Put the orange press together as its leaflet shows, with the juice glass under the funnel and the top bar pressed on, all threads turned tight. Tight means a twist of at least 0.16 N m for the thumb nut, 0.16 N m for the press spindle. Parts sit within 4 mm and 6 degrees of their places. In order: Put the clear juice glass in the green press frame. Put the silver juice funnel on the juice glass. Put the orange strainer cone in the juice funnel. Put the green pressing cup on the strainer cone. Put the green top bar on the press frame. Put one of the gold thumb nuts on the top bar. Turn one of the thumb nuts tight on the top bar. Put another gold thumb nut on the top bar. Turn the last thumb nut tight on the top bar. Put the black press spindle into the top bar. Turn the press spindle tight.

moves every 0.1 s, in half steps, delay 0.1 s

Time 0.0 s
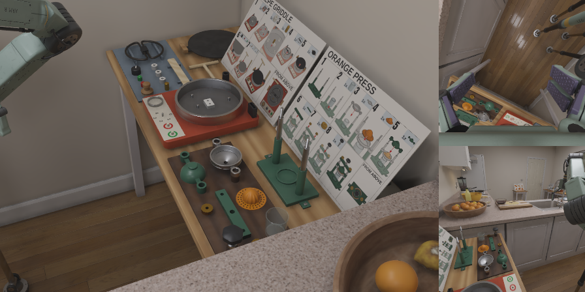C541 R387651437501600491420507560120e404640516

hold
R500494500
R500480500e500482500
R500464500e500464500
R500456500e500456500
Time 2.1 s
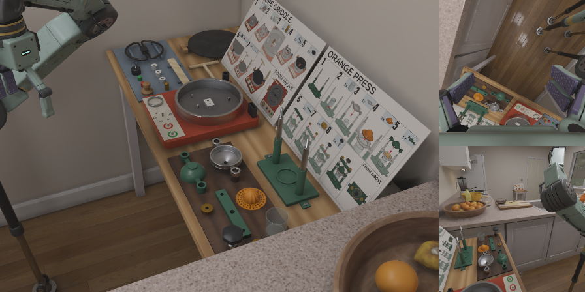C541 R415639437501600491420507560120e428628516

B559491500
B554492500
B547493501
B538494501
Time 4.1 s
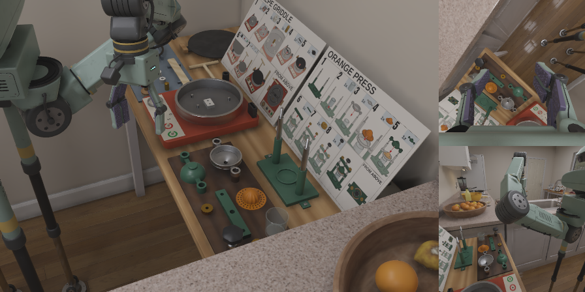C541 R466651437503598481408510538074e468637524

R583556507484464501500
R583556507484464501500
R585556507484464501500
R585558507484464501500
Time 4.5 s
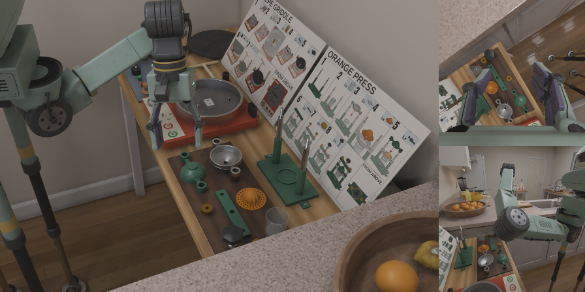C541 R484663438508595471401512511074e468648533

R585558507484464501500
R585558509484462501500
R585556509484462499500
R585556507484464499500
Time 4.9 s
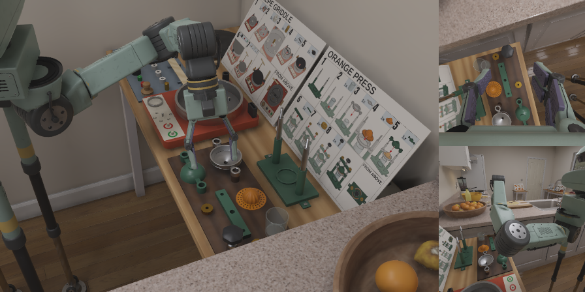C541 R503676440516592463402510482074e467658539

R585556507484464501500e501548512
R587558507484464501500e502550508
R583558507486464501500
R576558506486462499500
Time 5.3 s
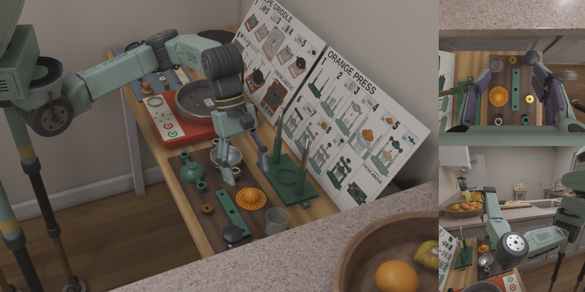C541 R521688442525587458410505457074e467668542

R568558502484464499500
R556558499486464497500
R540554498490466493500
R524542497492474492500
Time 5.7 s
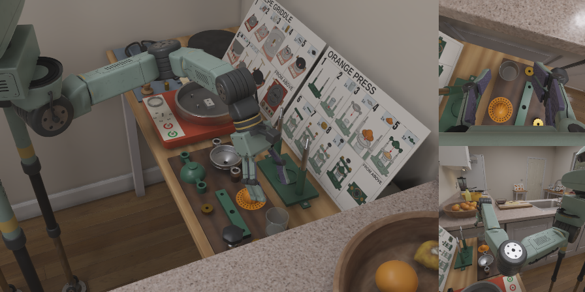C541 R534701442537583458425500434074e468676542

R512526497494484494500
R504512498
hold
R500500500
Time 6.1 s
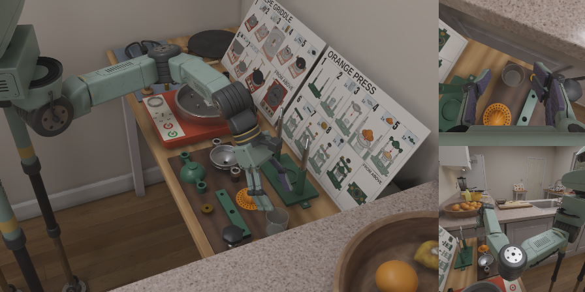C541 R537706442544580459432500427074e467680543

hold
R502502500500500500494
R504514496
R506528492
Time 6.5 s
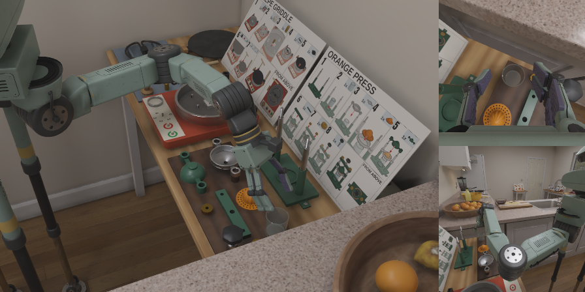C541 R537707442544580459432500427071e467680543

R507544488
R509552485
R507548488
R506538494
